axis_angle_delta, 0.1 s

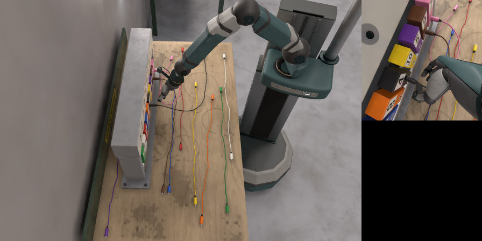R 333 -546 133, 72 -31 -62, -68 -20 -70, 13, tips 17 27 107, 18 67 108, 6 44 74. Base. Camera 1139 -165 1340, -51 -17 -84, -32 95 0

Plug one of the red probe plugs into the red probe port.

position: 0.1 2.7 1.0; rotation: -0.40 0.20 0.89 9.5; gripper: 1.4; thumb: 0.0 -0.1 0.0; index: 0.0 0.1 0.0; middle: 0.0 0.0 0.1
base: 0.0 0.0 0.0
